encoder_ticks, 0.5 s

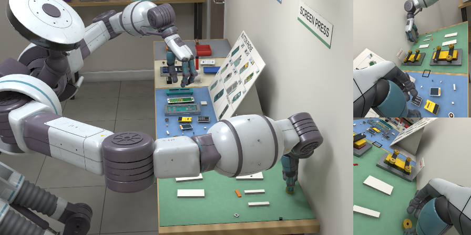R joints -45 135 79 68 129 -66 -63, 896 -265 45, 5 -1 -100, 21 98 0, 33, tips 21 31 153, 34 84 155, 9 85 155. L joints 134 77 -75 131 97 -70 15, 570 240 163, -1 0 -100, -74 67 1, 30, tips 22 -33 153, 34 -83 155, 9 -83 154. Torso joints 275. Camera 593 -1417 838, -2 89 -45, 100 1 -2
1535,3589,2952,2827,3510,1298,1329,33,21,31,153,34,84,155,9,85,155,3576,2920,1190,3541,3155,1252,2224,30,22,-33,153,34,-83,155,9,-83,154,275

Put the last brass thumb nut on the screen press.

1533,3589,2950,2829,3508,1302,1329,33,21,31,153,34,84,155,9,85,155,3576,2920,1189,3540,3155,1252,2224,30,22,-33,153,34,-84,154,9,-83,155,275
